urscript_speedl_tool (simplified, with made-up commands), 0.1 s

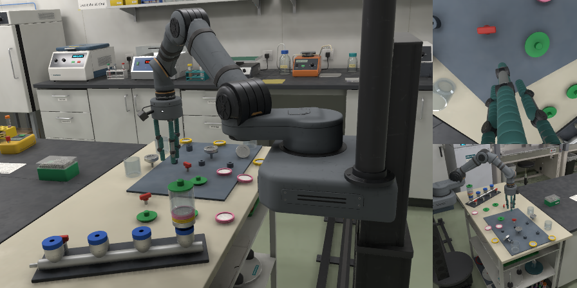R -180 467 1321, -1 100 0, 99 1 -16, 40. Base. Camera 564, -2 31 95, 100 6 0

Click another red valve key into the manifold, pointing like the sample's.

speedl(in_tool([0.204, 0.058, 0.031, -0.03, 0.01, 0.34]), a=5)
rq_move(175)
set_base([0.000, 0.000, 0.00])
